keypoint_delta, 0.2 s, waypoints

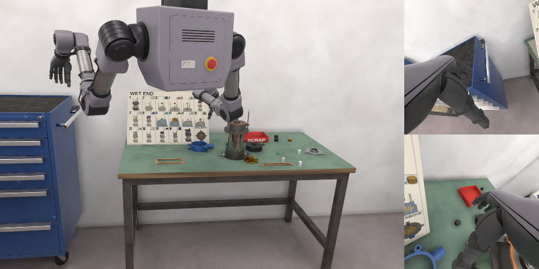R 115 461 1817, 0 100 1, 79 0 62, 96, tips 15 -24 118, 27 114 120, 5 114 120, -17 115 117, -41 110 98. L -619 240 1472, 0 100 0, 55 0 -84, 96, tips 15 12 123, 26 -105 124, 5 -106 125, -16 -106 122, -40 -102 103. Base. Camera 653, 1 30 95, 100 -4 0

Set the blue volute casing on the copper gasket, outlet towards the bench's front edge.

R462536480497499503503501495t500502500i500499500m500500500r500500500l500500500 L500500500500500500500500500t500500500i500500500m500500500 B500500500
